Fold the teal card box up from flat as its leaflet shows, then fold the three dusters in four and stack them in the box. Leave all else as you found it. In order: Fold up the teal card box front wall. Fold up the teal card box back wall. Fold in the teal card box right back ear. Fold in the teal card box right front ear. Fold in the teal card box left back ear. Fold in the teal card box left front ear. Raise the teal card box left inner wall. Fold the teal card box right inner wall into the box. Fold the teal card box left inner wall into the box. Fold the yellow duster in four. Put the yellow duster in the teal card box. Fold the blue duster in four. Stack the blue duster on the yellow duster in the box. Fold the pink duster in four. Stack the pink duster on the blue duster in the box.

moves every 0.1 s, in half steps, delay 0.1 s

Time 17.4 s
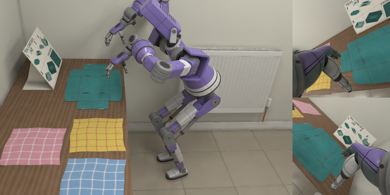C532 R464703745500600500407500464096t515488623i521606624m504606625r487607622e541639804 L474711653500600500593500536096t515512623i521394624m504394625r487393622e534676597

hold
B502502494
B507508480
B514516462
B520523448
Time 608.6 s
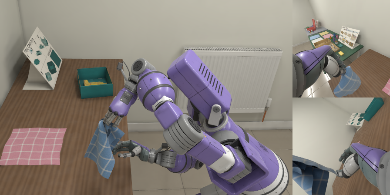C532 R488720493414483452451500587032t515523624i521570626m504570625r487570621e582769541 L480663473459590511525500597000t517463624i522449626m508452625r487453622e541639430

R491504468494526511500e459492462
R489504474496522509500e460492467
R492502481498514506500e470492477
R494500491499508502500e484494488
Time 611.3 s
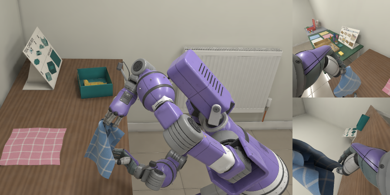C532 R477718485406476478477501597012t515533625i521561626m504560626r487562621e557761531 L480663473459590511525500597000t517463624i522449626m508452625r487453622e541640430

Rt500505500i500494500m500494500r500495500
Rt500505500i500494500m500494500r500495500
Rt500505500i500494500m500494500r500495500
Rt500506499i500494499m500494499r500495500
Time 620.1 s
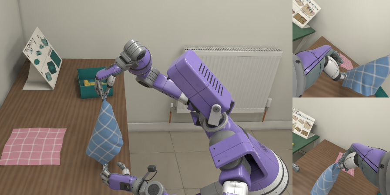C532 R472662512493598482401491490000t514546625i523550626m506551628r487547622e517670574 L485715468467518592594500534035t515478624i521428625m504428625r487428622e575708378

hold
hold
hold
hold
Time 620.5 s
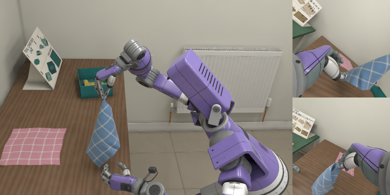C532 R472662512493598482401491490000t514546625i523550626m506551628r487547622e517670574 L485715469466518592594500535035t515478624i521428625m504428625r487428622e575710378

hold
hold
hold
hold
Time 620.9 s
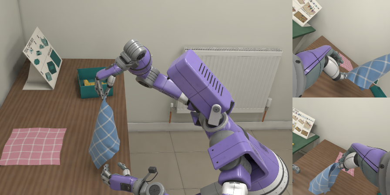C532 R472662512493598482401491490000t514546625i523550626m506551628r487547622e517670574 L485715469466518592594500535035t515478624i521428625m504428625r487428622e575710378

hold
hold
hold
hold
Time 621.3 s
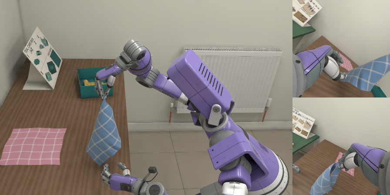C532 R472662512493598482401491490000t514546625i523550626m506551628r487547622e517670574 L485715469466518592594500535035t515478624i521428625m504428625r487428622e575710378

hold
hold
hold
hold
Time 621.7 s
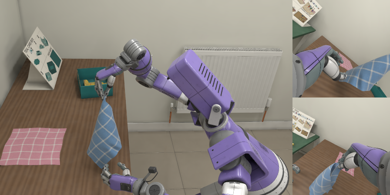C532 R472662512493598482401491490000t514546625i523550626m506551628r487547622e517670574 L485715469466518592594500535035t515478624i521428625m504428625r487428622e575710378

hold
hold
hold
hold
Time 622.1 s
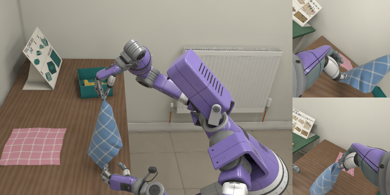C532 R472662512493598482401491490000t514546625i523550626m506551628r487547622e517670574 L485715469466518592594500535035t515478624i521428625m504428625r487428622e575710378

hold
hold
hold
hold
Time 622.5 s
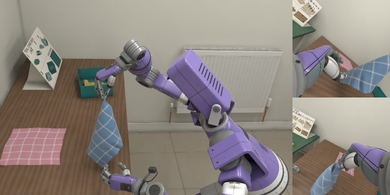C532 R472662512493598482401491490000t514546625i523550626m506551628r487547622e517670574 L485715469466518592594500535035t515478624i521428625m504428625r487428622e575710378

hold
hold
hold
hold
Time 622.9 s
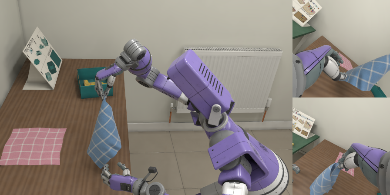C532 R472662512493598482401491490000t514546625i523550626m506551628r487547622e517670574 L485715469466518592594500535035t515478624i521428625m504428625r487428622e575710378

hold
hold
hold
hold
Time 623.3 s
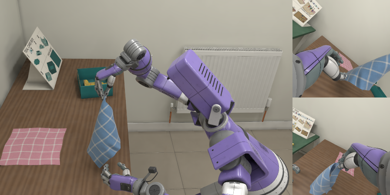C532 R472662512493598482401491490000t514546625i523550626m506551628r487547622e517670574 L485715469466518592594500535035t515478624i521428625m504428625r487428622e575710378

hold
hold
hold
hold
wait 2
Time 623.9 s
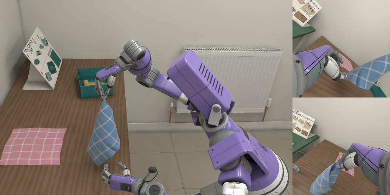C532 R472662512493598482401491490000t514546625i523550626m506551628r487547622e517670574 L485715469466518592594500535035t515478624i521428625m504428625r487428622e575710378

hold
hold
hold
hold
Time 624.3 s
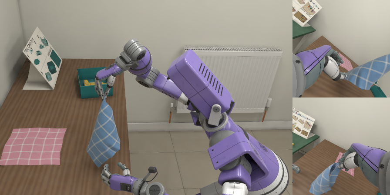C532 R472662512493598482401491490000t514546625i523550626m506551628r487547622e517670574 L485715469466518592594500535035t515478624i521428625m504428625r487428622e575710378

hold
hold
hold
hold
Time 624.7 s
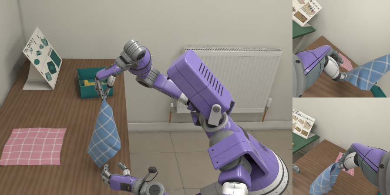C532 R472662512493598482401491490000t514546625i523550626m506551628r487547622e517670574 L485715469466518592594500535035t515478624i521428625m504428625r487428622e575710378

hold
hold
hold
hold
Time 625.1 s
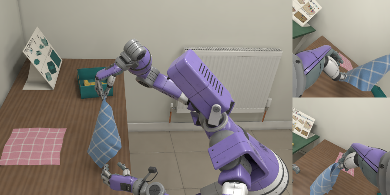C532 R472662512493598482401491490000t514546625i523550626m506551628r487547622e517670574 L485715469466518592594500535035t515478624i521428625m504428625r487428622e575710378

hold
hold
hold
hold
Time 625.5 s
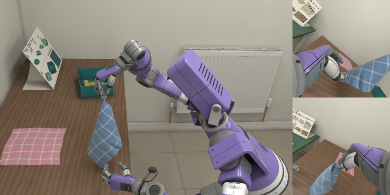C532 R472662512493598482401491490000t514546625i523550626m506551628r487547622e517670574 L485715469466518592594500535035t515478624i521428625m504428625r487428622e575710378

hold
R497500500498506499500 L498500503502496501500
R494500498497514498500e506484502 L498500506502492501500
R490500497496522495500 L500500507502486501500
R488498499496528495500e509468494 L500500507503482502500e492536514
R487500498496530495500e511466496 L497498510503480502500
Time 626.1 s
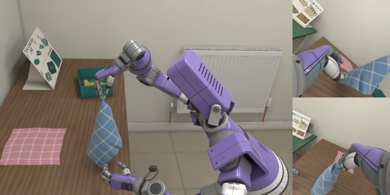C532 R471662512494598481400493500000t514546625i523550626m506551628r487547622e517668574 L485715470461517590592500540035t515478624i521428625m504428625r487428622e574712379

R488500499495532494500e510464493 L498498513503480502500e484550525
R487500498495532494500e508468486 L498498513503478502500e483558530
R487500498495532494500e504474481 L499500512503480502500
R488500499495532494500 L498500513503480502500
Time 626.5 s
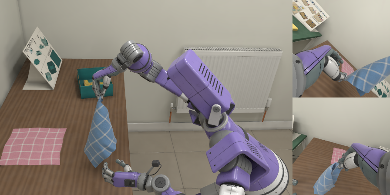C532 R468662512494598479403499525000t514546625i523550626m506551628r487547622e519660571 L484715472446514583584500555035t515478624i521428625m504428625r487428622e570725386

R490500497495532494500e501480476 L499500514503480502500
R490500497495532494500e504476475 L500500517503478502500
R490500497495532494500e504478475 L500498517503478502500
R488500499495532494500 L500498517503480502500
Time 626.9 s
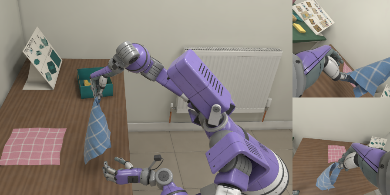C532 R465662511493597476412505547000t514546625i523550626m506551628r487547622e520656566 L483715475434511574575501567035t515478624i521428625m504428625r487428622e564734394

R488500499496532495500 L500500517503480502500
R490500497496532495500 L498500519503480502500
R491500498495532494500 L498498519503480502500
R491500498494532495500e505482474 L500498520502480504500
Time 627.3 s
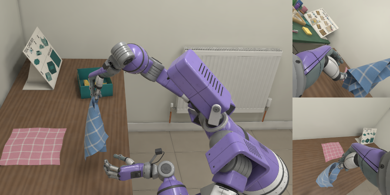C532 R463662511492596475425511565000t514546625i523551626m506551628r487547622e519654559 L483714478424508564564500577035t515478624i521428625m504428625r487428622e559742405

R491500498491532498500e509480482 L500498520502480504500
R494500498492532501500e509482484 L500500520500478503500
R492502497492532501500 L499498522500478503500
R491500498492530501500e506486482 L499498522502478504500
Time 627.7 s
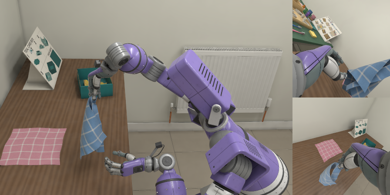C532 R461662510487595472443516580000t514546625i523551626m506551628r487547622e521650555 L482714481414506551551501586035t515478624i521428625m504428625r487428622e554748418

R493500500492530501500e508484483 L500498523502480504500
R494500498492532501500 L501500526500480503500e487520570
R494500498490532500500e506488479 L498500526500478503500e497526578
R494502498490530500500 L498500526502478504500e496520575
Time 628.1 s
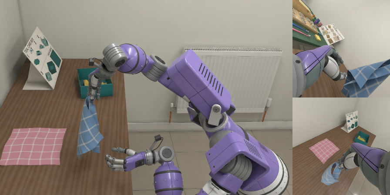C532 R460662510480593469460521589000t514546625i523551626m506551628r487547622e522648552 L482713485408503540540501592035t515478624i521428625m504428625r487428622e551751428

R494500498490532503500e508488479 L500498527502478504500
R494502498492532501500 L500498527502478504500
R495500496492532501500e506490475 L500496527500478503500e494504568
R495502496492532501500 L500498530500478503500
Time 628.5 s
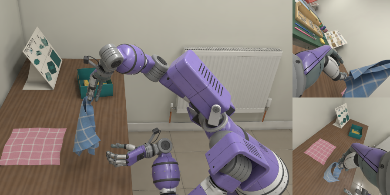C532 R458663509472591468483528595000t514546625i523551626m506551628r487547622e523646546 L482713491403500522522501597035t515478624i521428625m504428625r487428622e549754447

R496502499492532501500e506492475 L500498530502480504500
R494502498490532500500 L499498532502480504500e479482554
R494500498492530501500e507494470 L497498530500480503500e469472544
R497502498492526501500 L500498527500482503500e471472536
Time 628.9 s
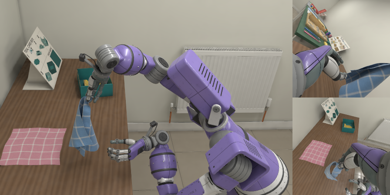C532 R456663509464588469505534594000t514546625i523551626m506551628r487547622e525645540 L481712497400497507507501600035t515478624i521428625m504428625r487428622e546751458

R498500499494518501500 L501498518502488501500e481480526
R498500499497510500500 L500500510500494500500e490490513
L499500502500498500500e498496503
Le500498500
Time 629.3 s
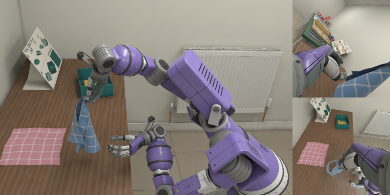C532 R456663509460587471516537591000t514546625i523551626m506551628r487547622e525645538 L481712500400496499499501600035t515478624i521428625m504428625r487428622e543748462

L500500500
hold
hold
hold
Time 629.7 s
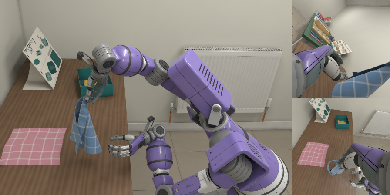C532 R456663509460587471516537591000t514546625i523551626m506551628r487547622e525645538 L481712500400496499499500600035t515478624i521428625m504428625r487428622e543748462

hold
hold
hold
hold
